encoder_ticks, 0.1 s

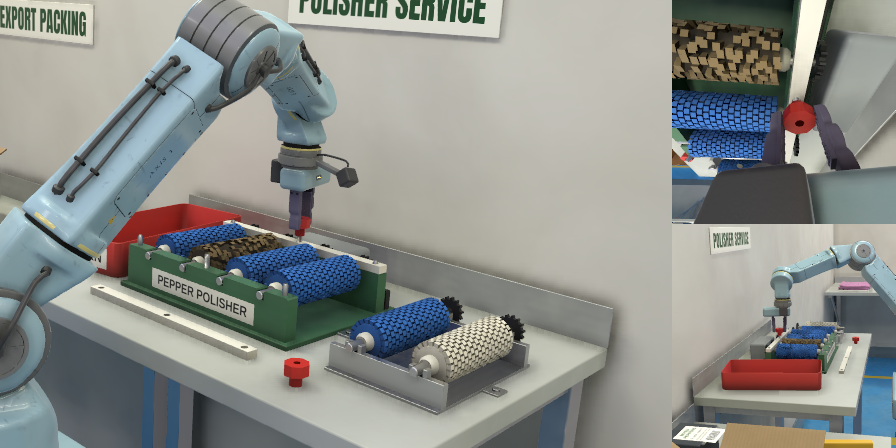R joints 21 37 46 84 -51 83 -102, 608 68 109, 1 0 -100, 96 29 1, 30. Torso joints 428. Camera -361 -811 404, 75 62 -22, 65 -76 7
2283,2473,2569,3003,1464,2990,884,30,428

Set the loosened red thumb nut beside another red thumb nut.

2287,2438,2553,3014,1493,2998,979,1,428
